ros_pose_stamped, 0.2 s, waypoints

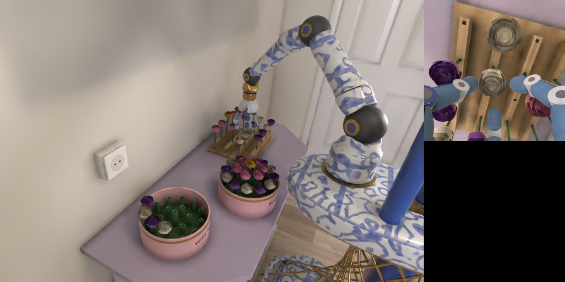R 516 -234 132, 1 0 -100, 97 -26 1, 44, tips 0 -30 146, 26 15 146, -26 15 147. Base. Camera 96 815 725, 43 -74 -52, -86 -51 3
pose: {position: {x: 0.5162, y: -0.2337, z: 0.1320}, orientation: {x: 0.794, y: 0.608, z: 0.004, w: 0.002}}
gripper: {position: 0.0435}
thumb: {thumb_x: 0.0000, thumb_y: -0.0300, thumb_z: 0.1462}
index: {index_x: 0.0257, index_y: 0.0148, index_z: 0.1462}
middle: {middle_x: -0.0257, middle_y: 0.0149, middle_z: 0.1466}
base: {forward: 0.0000, left: 0.0000, turn_left: 0.000}

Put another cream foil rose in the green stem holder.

pose: {position: {x: 0.5147, y: -0.2314, z: 0.1092}, orientation: {x: 0.794, y: 0.608, z: 0.003, w: 0.003}}
gripper: {position: 0.0437}
thumb: {thumb_x: 0.0000, thumb_y: -0.0297, thumb_z: 0.1461}
index: {index_x: 0.0251, index_y: 0.0140, index_z: 0.1462}
middle: {middle_x: -0.0253, middle_y: 0.0142, middle_z: 0.1465}
base: {forward: -0.0001, left: -0.0003, turn_left: 0.000}
